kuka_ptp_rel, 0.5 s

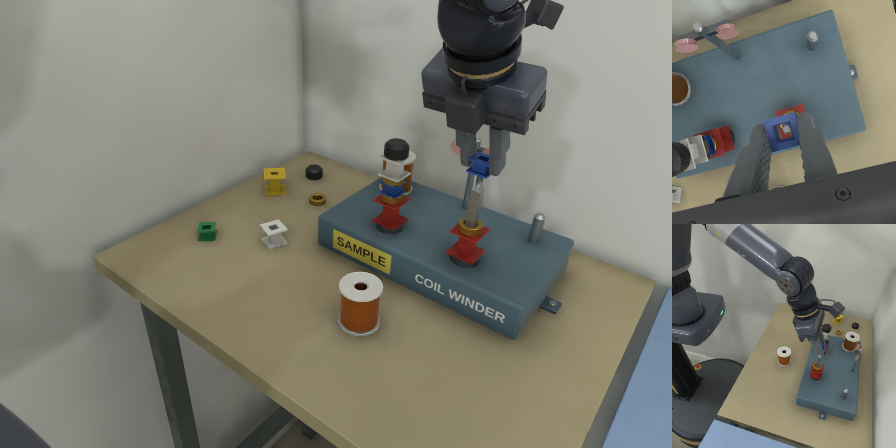R joints 18 40 73 7 45 -16, 630 -161 196, 38 -3 -92, -9 -100 0, 24. Torso joints 529. Camera 89 -316 451, 71 46 -54, 55 -83 2

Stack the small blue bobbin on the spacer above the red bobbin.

PTP_REL {A1 0.07, A2 1.72, A3 1.23, A4 0.44, A5 -2.92, A6 -0.65}
GRIP(20.5)
